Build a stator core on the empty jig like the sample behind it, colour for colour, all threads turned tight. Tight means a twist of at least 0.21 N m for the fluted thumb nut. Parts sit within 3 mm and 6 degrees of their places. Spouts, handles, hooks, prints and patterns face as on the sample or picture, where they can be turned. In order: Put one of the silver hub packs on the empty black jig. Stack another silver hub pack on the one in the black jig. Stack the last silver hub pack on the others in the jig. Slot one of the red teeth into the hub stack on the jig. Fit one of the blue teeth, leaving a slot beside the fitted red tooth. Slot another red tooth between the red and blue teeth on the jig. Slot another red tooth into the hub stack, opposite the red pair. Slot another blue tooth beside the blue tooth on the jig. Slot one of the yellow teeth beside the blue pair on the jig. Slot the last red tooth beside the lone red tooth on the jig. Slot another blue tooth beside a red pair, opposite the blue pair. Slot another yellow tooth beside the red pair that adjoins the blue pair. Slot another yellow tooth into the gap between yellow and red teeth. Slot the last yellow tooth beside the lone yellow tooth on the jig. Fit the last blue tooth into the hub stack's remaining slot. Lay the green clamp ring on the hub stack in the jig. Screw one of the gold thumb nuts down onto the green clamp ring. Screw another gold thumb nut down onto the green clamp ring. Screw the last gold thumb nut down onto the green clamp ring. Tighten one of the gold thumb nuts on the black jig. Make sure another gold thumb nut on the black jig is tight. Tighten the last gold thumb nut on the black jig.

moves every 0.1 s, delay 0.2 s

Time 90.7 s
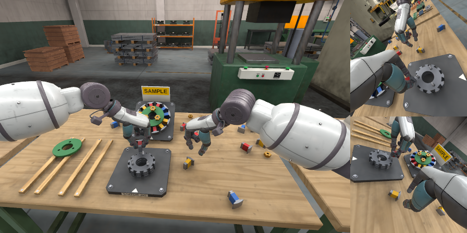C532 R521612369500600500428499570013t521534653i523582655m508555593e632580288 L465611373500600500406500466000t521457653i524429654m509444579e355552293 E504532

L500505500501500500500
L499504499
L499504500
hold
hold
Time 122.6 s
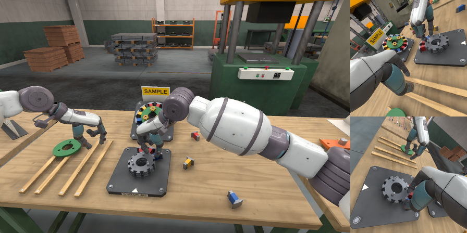C532 R477614367503600498412503547013t522534653i523581655m509554593e600582310 L417612377500600501419501441014t521466653i523417655m509446592e338539268 E504532

Lt500540500i503462499m496454556
Lt501533497i506471497m498429545
Ri500502501 Lt500521496i505482496m499439521
hold
Lm500489499
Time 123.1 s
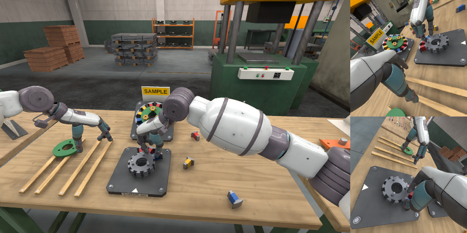C532 R477614367503600498412503547013t522534653i523581654m509554593e600582310 L417612377500600501419501441093t521504654i526378656m505404652e338539268 E504532

hold
Lt500501500
hold
hold
R500499500
R502491500499501499500e501490503
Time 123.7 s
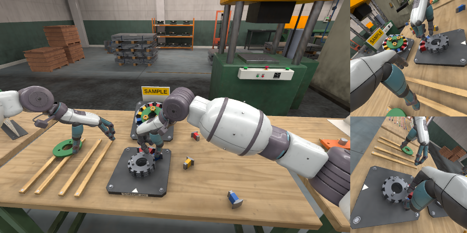C532 R477614367503600498412503547013t522534653i523581655m509554593e600582310 L417612377500600501419501441119t521514652i530372654m505370654e338539268 E504532

R512482502499507499500
R525477505500515500500i500499500
R541485508500524500500
R552497510500531500500
R558504511500534500500
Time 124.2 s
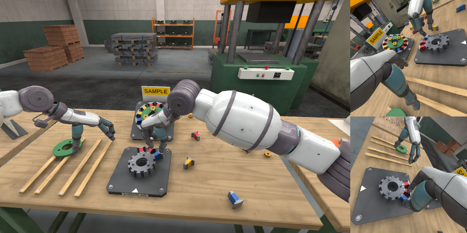C532 R484607368503600497419504559013t522534653i523583655m509554593e604578309 L418612377501600501419501441119t521514652i530372654m505370654e339539268 E504532

R558506511501535500500e534500478
R557505511501535500500e530499479
R556505511501534500500e525500481
R557505511501534500500e521501483
R557507511501535499500e518501485
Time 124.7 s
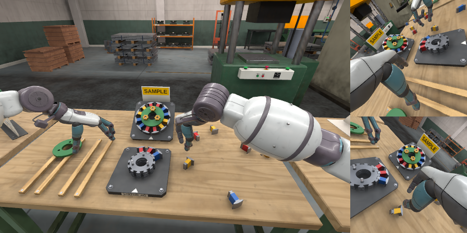C532 R512608374499600497467503594013t522534653i523582655m509554593e620578299 L417612377500600501419501441119t521514652i530372654m505370654e339539268 E504532

R557506511500535499500e513501488
R557505511500535498500e511501490
R557505511500535498500e509501492
R557506511501535498500e507501493
R557506512501534498500e504501495
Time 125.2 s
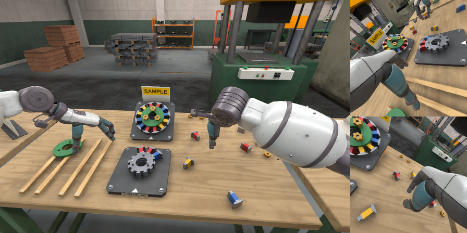C532 R541611379498600498527502596013t522534653i523582655m509554593e629579291 L417612377500600501419501441119t521514652i530372654m505370654e339539268 E504532

R556506511500534498500e502501497
R554506511500533498500e500501500
R549505510500530498500e499502501
R537506507500523498500e498502501
R523506505500514499500
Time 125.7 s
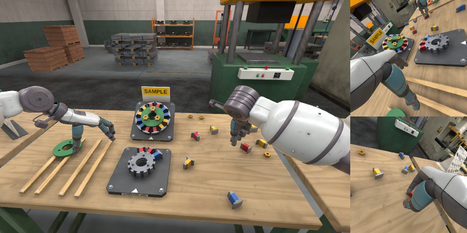C532 R569614385498600500576501565013t522534653i523582655m509554593e632579288 L417612377500600501419501441119t521514652i530372654m505370654e339539268 E504532

R510505502500507499500
hold
R500500500
hold
hold
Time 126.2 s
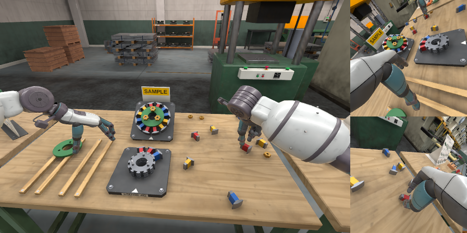C532 R578616386499600500587501550013t522534653i523582655m509554593e632580288 L417612377500600501419501441119t521514652i530372654m505370654e339539268 E504532

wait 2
R502504502
R503509503500499500500
R503513503
R502515502
R501514501
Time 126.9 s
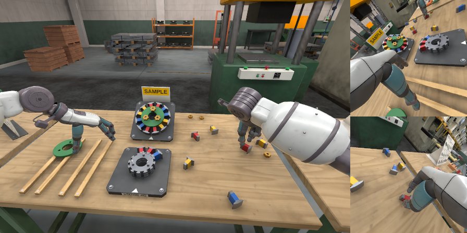C532 R579618387499600500586501550013t522534653i523582655m509554593e632581288 L418612377500600501419501441119t521514652i530372654m505370654e339539268 E504532

R500512500
R500507499
hold
hold
hold
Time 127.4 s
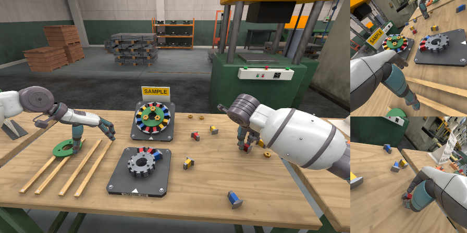C532 R579623387499600500586501551013t522534653i523582655m509554593e632584287 L417612377500600501419501441119t521514652i530372654m505370654e339539268 E504532

Rt499503500i500495500
Rt499505500i500493500
Ri501493500
Rt500504500i501493500
Rt500504500i501493500
Rt500504500
